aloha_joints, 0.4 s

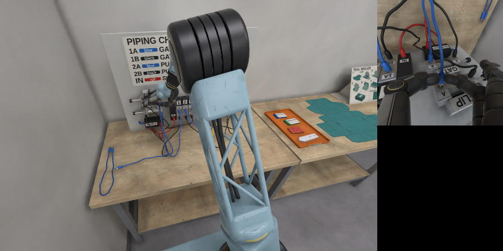R joints -21 25 -24 97 47 43 -115, 830 119 242, 41 34 -84, 1 92 38, 6, tips 0 -12 158, 30 94 176, 0 17 161, -30 94 176. Torso joints 468. Base. Head -16 40. Camera 21 180 749, 74 -21 -64, -28 -96 0
[-0.362, 0.434, -0.428, 1.693, 0.818, 0.750, -1.999, 0.04, 0.000, -0.012, 0.158, 0.030, 0.094, 0.176, 0.000, 0.017, 0.161, -0.030, 0.094, 0.176, 0.468, 0.000, 0.000, 0.000, -0.281, 0.698]

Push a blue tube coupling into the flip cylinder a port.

[-0.340, 0.446, -0.419, 1.669, 0.842, 0.770, -2.055, 0.00, 0.000, 0.005, 0.146, 0.030, 0.094, 0.176, 0.000, -0.010, 0.143, -0.030, 0.094, 0.176, 0.468, 0.000, 0.000, 0.000, -0.281, 0.698]
